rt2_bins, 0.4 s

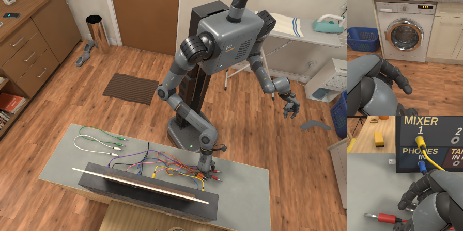R 497 -324 46, 41 30 -86, 39 -91 -14, 11, tips 17 27 123, 25 66 124, 6 44 75, -13 40 66. L 482 240 167, 48 -30 -83, -35 -93 14, 12, tips 17 -27 123, 25 -66 125, 6 -44 75, -13 -40 67. Base. Camera 594 -684 1076, -43 31 -85, 52 85 5

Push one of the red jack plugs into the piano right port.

0 132 129 123 128 128 123 232 128 129 128 128 127 128 128 128 128 128 128 128 128 128 128 128 128 128 223 128 128 128 128 128 128 128 128 128 128 128 128 128 128 128
